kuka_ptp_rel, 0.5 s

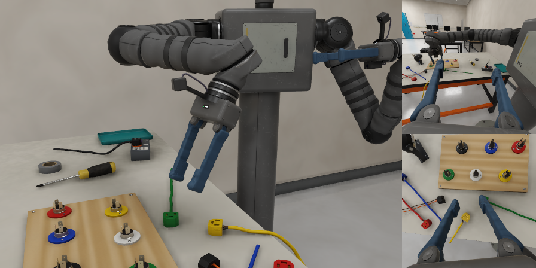R joints 87 37 -92 86 -159 118 70, 653 -311 120, 25 -42 -87, -87 -48 -2, 52. L joints 12 23 15 141 -101 100 -62, 328 103 323, 8 -99 -7, -99 -7 -11, 124. Camera 1303 -350 389, -96 10 -27, 10 99 -1

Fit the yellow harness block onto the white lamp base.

R: PTP_REL {A1 2.28, A2 -20.40, A3 -10.76, A4 -27.30, A5 14.62, A6 2.13, A7 18.56}
